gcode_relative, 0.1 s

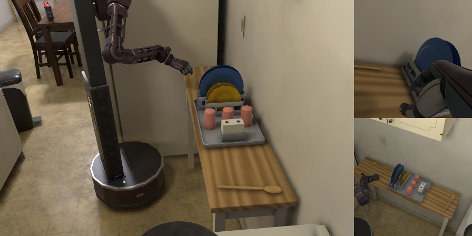R 338 -332 131, 47 -1 -88, 52 -80 29, 14, tips 13 20 104, 13 57 105, 5 36 62, -8 34 55, -18 33 49. Base. Camera -336 -1769 871, 32 78 -54, 91 -41 -4

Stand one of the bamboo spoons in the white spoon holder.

G91 G1 X0.3 Y3.1 Z-3.1 A-0.6 B0.9 C0.8 S7.9
M100 (thumb) 0.2 9.1 -1.4
M100 (index) 0.5 -9.1 -2.4
M100 (ring) -1.0 0.2 -1.2
M100 (little) 0.9 0.2 -1.3
